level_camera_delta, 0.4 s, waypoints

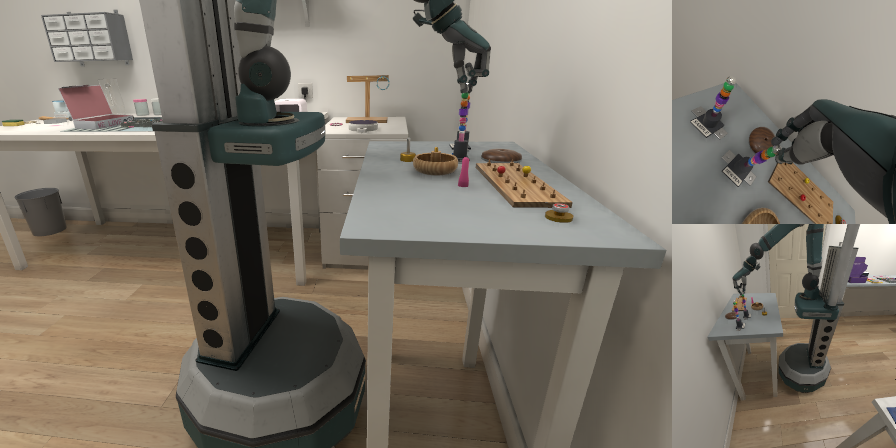R 298 64 941, 0 100 0, 100 0 -1, 0, tips 6 39 125, 24 56 126, 6 44 75. Base. Camera 1033, -1 39 92, 100 3 0

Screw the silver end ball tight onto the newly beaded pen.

R500500500500500500500t509502498i494497498m500500499 B500500500
